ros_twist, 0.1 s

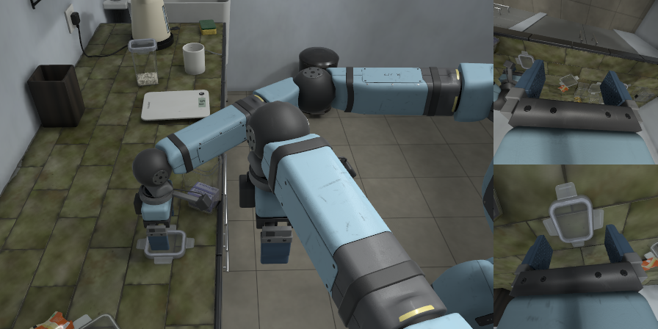R 800 -176 867, 0 0 -100, 0 100 0, 89. L 584 51 1111, 0 0 -100, 0 100 0, 94. Camera 637 491 1600, -3 -77 -64, -100 3 1

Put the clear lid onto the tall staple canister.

right_twist: {linear: {x: -0.008, y: -0.004, z: -0.050}, angular: {x: 0.00, y: 0.00, z: 0.00}}
right_gripper: {position: 0.089}
left_twist: {linear: {x: 0.000, y: 0.000, z: 0.000}, angular: {x: 0.00, y: 0.00, z: 0.00}}
left_gripper: {position: 0.094}
